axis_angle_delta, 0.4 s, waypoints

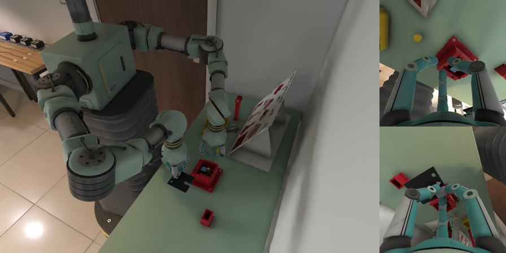R 400 -181 138, 0 0 -100, -35 94 0, 13, tips 0 -14 146, 11 7 147, -13 7 146. L 498 -24 97, -4 1 -100, 87 -48 -4, 25, tips 0 20 146, 17 -10 147, -18 -10 146. Base. Camera 639 -656 860, -26 68 -69, 94 33 -3

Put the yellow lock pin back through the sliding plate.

right position: -1.0 7.9 -2.1; rotation: 0.04 -0.11 0.99 1.5; gripper: 0.1; thumb: -0.1 0.7 -0.3; index: -0.4 -0.2 -0.2; middle: 0.7 -0.8 -0.4
left position: 0.1 4.0 0.0; rotation: 0.00 -0.02 1.00 47.5; gripper: 2.5; thumb: 0.0 0.0 0.0; index: 0.1 -0.1 -0.1; middle: 0.0 0.0 0.0
base: 0.0 0.0 0.0
